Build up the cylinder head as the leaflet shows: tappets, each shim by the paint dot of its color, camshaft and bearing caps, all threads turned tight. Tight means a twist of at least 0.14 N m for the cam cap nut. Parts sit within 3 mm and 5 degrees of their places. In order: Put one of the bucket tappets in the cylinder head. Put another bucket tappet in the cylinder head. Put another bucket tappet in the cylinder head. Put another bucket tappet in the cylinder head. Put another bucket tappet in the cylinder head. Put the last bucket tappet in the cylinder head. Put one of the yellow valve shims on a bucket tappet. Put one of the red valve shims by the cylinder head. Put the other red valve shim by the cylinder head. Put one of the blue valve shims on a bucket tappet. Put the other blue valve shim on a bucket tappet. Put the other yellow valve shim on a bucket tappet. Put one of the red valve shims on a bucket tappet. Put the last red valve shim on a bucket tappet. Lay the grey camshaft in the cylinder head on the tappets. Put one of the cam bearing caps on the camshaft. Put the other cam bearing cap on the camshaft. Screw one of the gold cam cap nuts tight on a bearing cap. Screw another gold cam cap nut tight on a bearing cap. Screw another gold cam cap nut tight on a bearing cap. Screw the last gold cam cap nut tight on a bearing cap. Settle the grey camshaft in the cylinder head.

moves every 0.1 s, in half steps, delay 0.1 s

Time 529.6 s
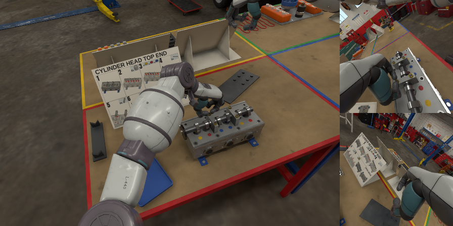C548 R568596452500600500426500567013t524535634i526582635m509555592e691587415 L529649385500600500411500455000t524456633i527428635m509446593e465613273

L500500500500502500500t501494497i501506497m500500498
Lt502487493i503512493m500501496
Lt502486492i503514492
Lt502484492i503515492m500500496
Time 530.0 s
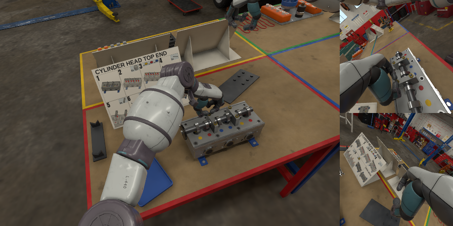C548 R568596452500600500426500567013t524535634i526582635m509555592e691587415 L529649385500600500411500455000t525456633i528429635m509446590e465613274

Li502516491m500500496
Lt501483491m500500496
L501502498500502500500t502482490i497516490m500500496
hold
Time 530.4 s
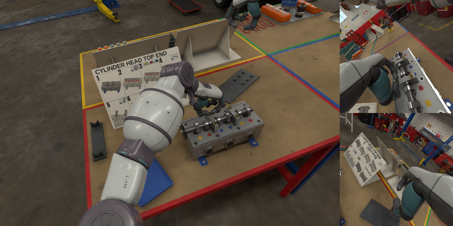C548 R568596452500600500426500567013t524535634i526582635m509555592e691587415 L529649385500600500410500456000t523455633i531430636m509446586e465613274

Lt504482489i500517489m500500496
hold
Lt505480489i501518489m500499497
hold
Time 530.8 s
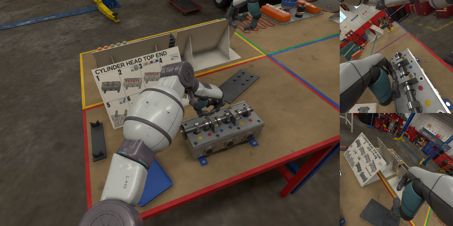C548 R568596452500600500426500567013t524535634i526582635m509555592e691587415 L530649385500600500410500456000t523456634i528429636m509446581e465613274

L499502502500502500500
Lm500499498
hold
hold
hold
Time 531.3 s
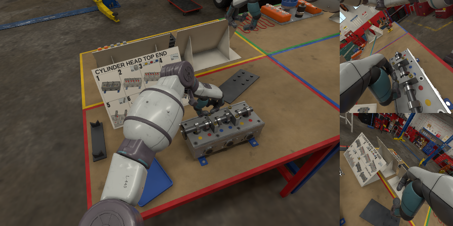C548 R568596452500600500426500567013t524535634i526582635m509555592e691587415 L530649385500600500410500457000t524456634i527429636m509444579e465613274

hold
L499502502500502500500
hold
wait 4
L499502502500502500500
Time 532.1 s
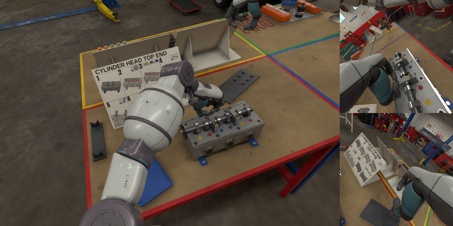C548 R568596452500600500426500567013t524535634i526582635m509555592e691587415 L530649385500600500409500458000t524456634i527429636m509444579e465613274

hold
hold
hold
L499502502500506500500
L499502502500514500500
